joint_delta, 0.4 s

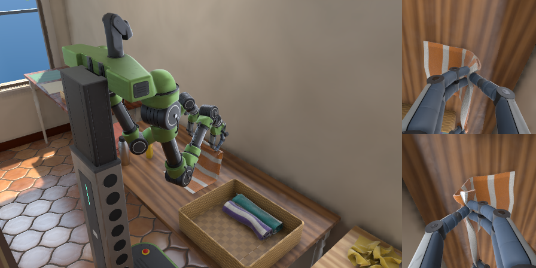R joints -19 11 121 -13 -98 -164, 509 -99 988, -5 0 -100, -100 6 5, 0, tips 0 -7 145, 12 6 146, -12 5 146. L joints -20 12 120 -13 -98 -164, 510 89 988, -6 0 -100, 100 4 -6, 0, tips 0 9 144, 12 -7 146, -12 -7 146. Torso joints 629. Base. Camera -574 -1198 1920, 58 66 -48, 75 -66 1

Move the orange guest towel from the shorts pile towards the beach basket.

R509499468505541495500t500524486i500482491m500482491 L503501466505542499500t500478488i500518491m500517492 B500500500
